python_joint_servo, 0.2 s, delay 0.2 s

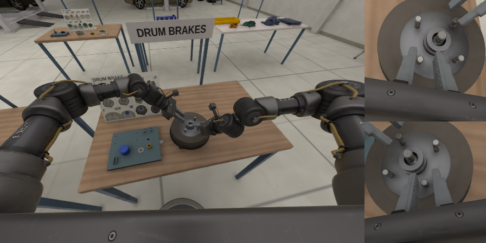R joints 85 36 -106 127 -40 -47 -56, 513 -102 133, 57 40 -71, 58 -82 0, 22. L joints 82 21 -94 84 -44 15 -118, 566 -11 136, -4 -69 -73, -100 6 0, 26. Torso joints 822. Base. Head -1 51. Camera 127 -2 644, 63 -1 -78, -2 -100 0
right.servo_j([1.483, 0.626, -1.857, 2.212, -0.699, -0.822, -0.971])
right.gripper.move(0.022)
left.servo_j([1.426, 0.372, -1.645, 1.469, -0.772, 0.267, -2.060])
left.gripper.move(0.026)
torso.move(0.822)
base.move(0.000, 0.000, 0.000)
head.move(-0.020, 0.891)

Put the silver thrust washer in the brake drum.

right.servo_j([1.535, 0.826, -1.841, 2.204, -0.654, -0.665, -1.102])
left.servo_j([1.360, 0.598, -1.585, 1.820, -0.731, -0.034, -1.828])
left.gripper.move(0.048)
